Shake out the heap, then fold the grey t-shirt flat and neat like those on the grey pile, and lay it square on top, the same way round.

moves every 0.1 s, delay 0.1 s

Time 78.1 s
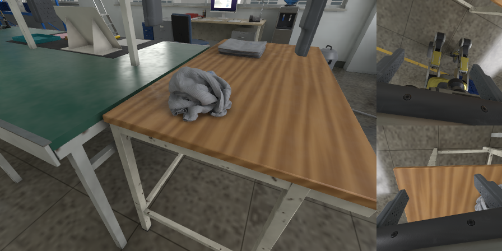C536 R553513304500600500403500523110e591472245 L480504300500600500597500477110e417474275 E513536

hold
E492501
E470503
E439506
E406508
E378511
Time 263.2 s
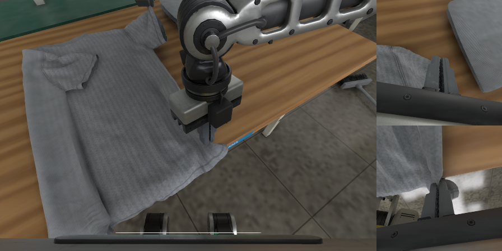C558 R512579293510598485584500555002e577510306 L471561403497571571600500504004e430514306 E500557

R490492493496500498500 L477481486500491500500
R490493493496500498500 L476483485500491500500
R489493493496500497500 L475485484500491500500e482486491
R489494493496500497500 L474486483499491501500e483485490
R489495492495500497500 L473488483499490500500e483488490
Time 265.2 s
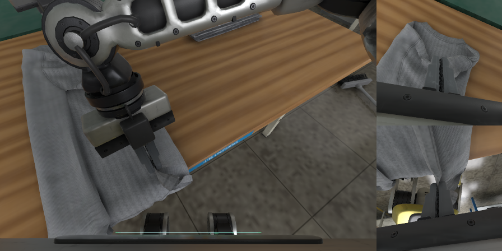C558 R487576277520593468584501555002e546512307 L413555366450571550571500571003e395506283 E500557

R490508494 L477519485500491500500
R491509494 L479520487500492500500
R492510495 L480524488500493500500
R492511495 L482525489500493501500
R493512495 L485528490500494500500
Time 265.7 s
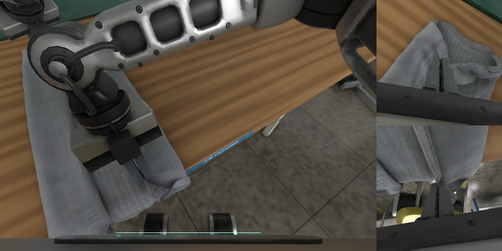C558 R482581274520593468584501555002e540515306 L402567359443571542560500580003e390511280 E500557

R495512496 L487529492500495500500
R496512498 L490530494500497500500e499509501
R497513499 L493529495500498500500
R498511499 L496525497500498500500
R499508499 L498518498
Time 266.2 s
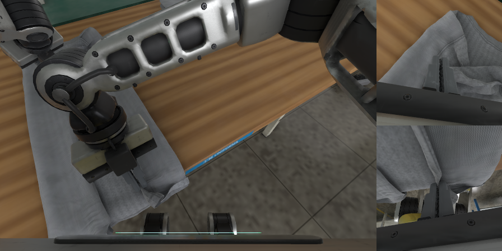C558 R480587272520593468584501555002e537519306 L397582356441571538555500584003e390516280 E500557

L500509500
L500503500
hold
hold
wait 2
R501501499498500498500 L500502500
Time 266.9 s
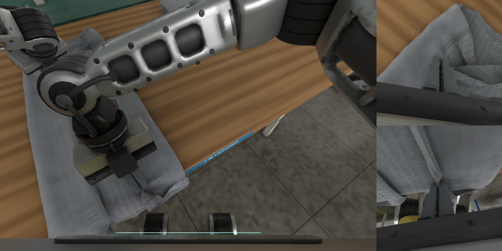C558 R480588272520593468584501555002e537519306 L396584356441571538554500584003e390517281 E500557

R501502498497500497500 L500504501
L500504501
hold
hold
R500500500500500500520 L500500500500500500519
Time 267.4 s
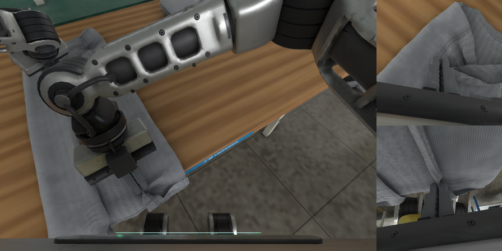C558 R480589272522591466584500555002e536520306 L396586356441571538554500584003e390518281 E500557

hold
hold
hold
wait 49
R501499495 L499500497
R501499490 L496500494
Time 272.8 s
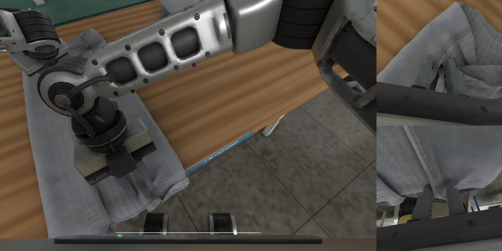C558 R480589272522591466584500555022e536520306 L397586356441571538554500584022e390518281 E500557

R498499486 L493500490
R494499484 L492500487
R488499483 L490500484
R484499484 L489500482e486506480
R485499488 L490500483
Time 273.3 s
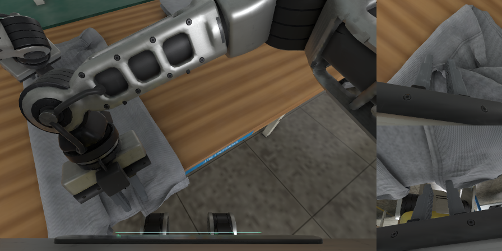C558 R477588264522591466584500555022e530520304 L392586349441571538554500584022e384519273 E500557

R488498492 L492499485
R492493496 L495494489
R494487499 L496489492
R495481501 L498482494
R496478503 L498478495
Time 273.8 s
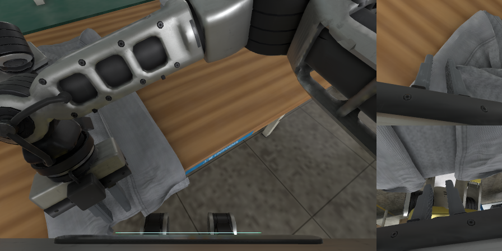C558 R472584261522591466584500555022e526518302 L389582343441571539555500584022e381520266 E500557

R496479504 L499479497
R497484503 L500484499
R499492501 L500492500
R500497500
hold
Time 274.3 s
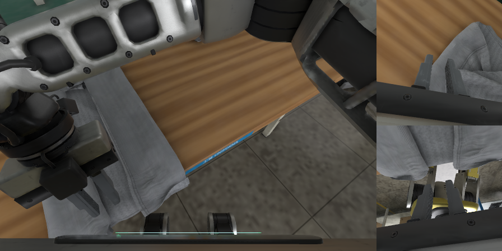C558 R470576262522591466584500555022e526515301 L389574342441571538554500584022e380518264 E500557

L500500500
R501500502 L500499500
R504496508501500501500 L501495499500502499500
R507490516503500502500 L503491498499504498500
R512484526505500503500 L505486497499506498500
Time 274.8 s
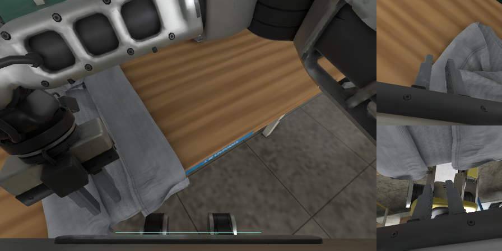C558 R472575264521592467584500555022e529513302 L389573341442571539556500583022e379518262 E500557

R515481534506500504500 L506482497498508498500
R517480537506500504500 L507481497498509498500
R517482538506500504500 L508482497498509497500
R516486539507500504500 L508487498498509497500
R516490539507501504500 L509489499498509498500
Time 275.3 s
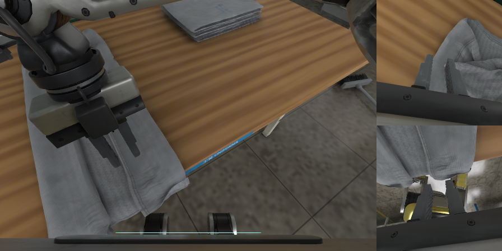C558 R480565283514596477584500554022e544506306 L393564340452575545568500573022e377518256 E500557

R516493540508503504500 L509492500498510498500
R516496541509505504500 L511494501498511498500
R515498541509506503500 L512496502498511499500
R515498542509507503500 L514497503499511500500
R515498543509508504500 L517497505499510499500e501494502
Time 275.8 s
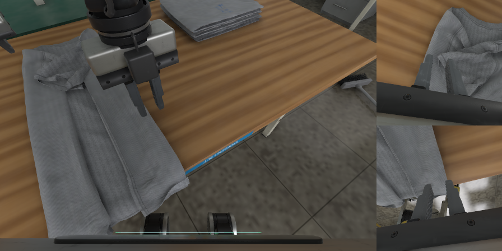C558 R488562304506599491588499548022e558503306 L398560340463578551581500559022e376518254 E500557

R515498543509508504500 L519496506498510499500
R515498543509507504500 L520496508498511499500
R514498543510507504500 L521498509498511499500
R514499544510507503500 L523499510498511499500
R514499544509507503500 L525498511499511499500
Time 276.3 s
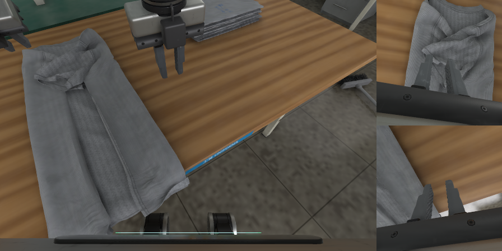C558 R496561328499600508594498535022e567503306 L409559344475580554591500542022e378515259 E500557

R515499545509507504500 L526499512499511499500
R514499544509507504500 L526499512498510499500
R511500537507506503500 L521499510499508499500
R507500526505504502500 L516500508499506499500
R504500513504502501500 L508500504500504500500
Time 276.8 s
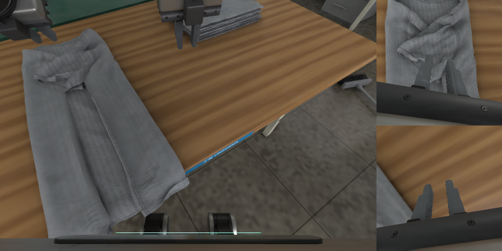C558 R502561350495597523597500523022e570505306 L422558350486582556597500525022e381512266 E500557

R502500505
L500500500500500500500
hold
hold
R502501493498501500522 L507502493497501500522
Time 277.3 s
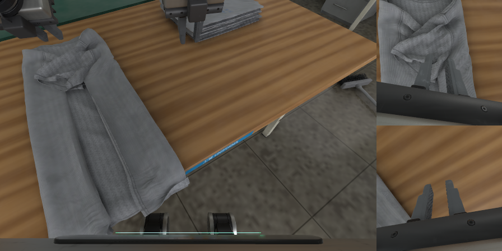C558 R503561352494597525598500522022e571505306 L423558351487582556597500523022e382512267 E500557

R505502486497502500500 L515504487494502499500e503495504
R509504479495503499500 L524505480491503499500e506492508
R512505473494503499500 L530507474488504499500e508491511
R513506471493504499500 L533508471487504498500e510492513
R513506471493504499500 L534508471487504498500e511491514
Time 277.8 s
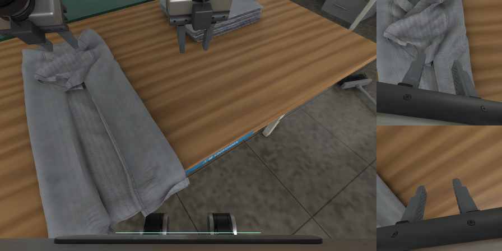C558 R507563342496598518598501518044e577505305 L434561341491590543598501518044e385508271 E500557

R512506471493504499500 L533508472486504499500e513492517
R512505470493504499500 L533508472486504499500
R512506470493504499500 L534508471486504498500
R512505471493504499500e513498495 L533507471487504498500
R512505471493504500500 L533507471487504498500
